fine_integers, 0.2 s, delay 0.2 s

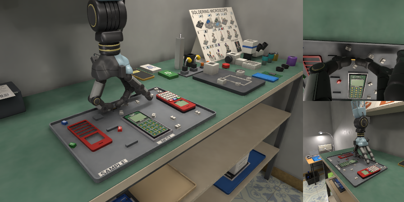R 559 -391 16, 0 0 -100, -36 -93 0, 9, tips 0 -18 158, 30 122 159, 0 14 160, -30 122 159. Camera 170 102 345, 41 -80 -44, -89 -46 0
55900,-39066,1629,30864,-5747,43,884,0,-1771,15778,3034,12238,15873,0,1442,15991,-3034,12221,15912

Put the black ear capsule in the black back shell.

55773,-39055,2106,30863,-5749,42,760,0,-1725,15775,3034,11838,16174,0,1408,15988,-3034,12061,15983
